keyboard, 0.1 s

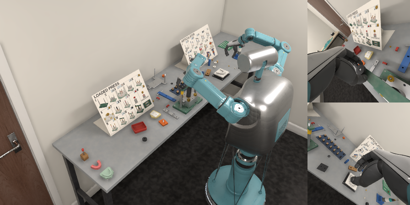R 566 1092 1840, 0 100 0, -75 0 66, 28, tips 15 25 124, 23 69 125, 7 68 126. L 197 1176 1565, -1 100 0, 89 1 46, 31, tips 15 -23 124, 24 -69 125, 6 -70 125. Base. Camera 1388, 0 64 76, 100 0 0

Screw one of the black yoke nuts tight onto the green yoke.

L> r1 e8 x22 thumb 1 -10 -4 index -1 5 -2 middle 0 5 -2
